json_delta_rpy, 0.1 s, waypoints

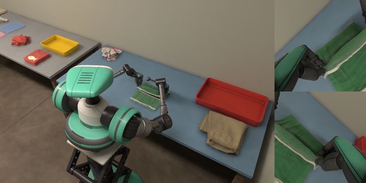R 635 -89 97, -7 6 -100, 99 14 -6, 0, tips 16 40 124, 22 54 127, 3 51 127, -13 47 122, -28 49 109. L 639 111 95, -6 -6 -100, -98 18 5, 0, tips 14 -37 125, 22 -52 126, 3 -50 127, -13 -46 121, -28 -48 109. Base. Camera -497 -650 1296, 60 41 -68, 55 -84 -3

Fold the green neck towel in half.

{"right": {"position": {"x": -21.9, "y": -0.5, "z": -21.3}, "rotation": {"roll": -1.3, "pitch": 5.5, "yaw": -0.1}, "thumb": {"thumb_x": 5.6, "thumb_y": 43.8, "thumb_z": -26.9}, "index": {"index_x": -3.4, "index_y": -27.2, "index_z": -13.7}, "middle": {"middle_x": 2.1, "middle_y": -15.0, "middle_z": -9.5}, "little": {"little_x": -0.4, "little_y": -0.4, "little_z": 0.0}}, "left": {"position": {"x": -22.0, "y": 0.1, "z": -21.3}, "rotation": {"roll": 0.8, "pitch": 5.8, "yaw": 0.0}, "grip": 0.01, "thumb": {"thumb_x": 6.9, "thumb_y": -45.4, "thumb_z": -27.0}, "index": {"index_x": -3.9, "index_y": 27.9, "index_z": -14.3}, "middle": {"middle_x": 2.3, "middle_y": 15.4, "middle_z": -9.8}, "ring": {"ring_x": 0.0, "ring_y": 0.1, "ring_z": 0.0}}, "base": {"forward": 0.0, "left": -0.1, "turn_left": 0.0}}
